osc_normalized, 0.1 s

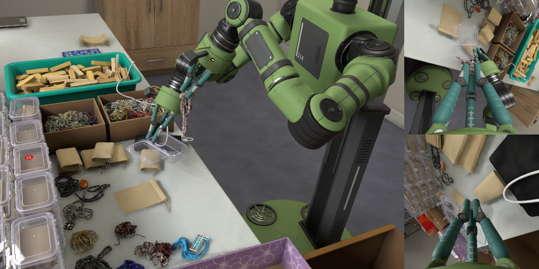R 591 36 85, 51 35 -78, -28 -80 -53, 7. L 511 125 273, 45 -21 -87, 79 -36 50, 12. Camera 705 954 688, -23 -81 -54, -97 24 5

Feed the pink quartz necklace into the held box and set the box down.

[-0.045, 0.045, -0.004, 0.000, 0.000, 0.000, 0.99, 0.001, 0.000, -0.060, 0.000, 0.000, 0.000, 0.99]
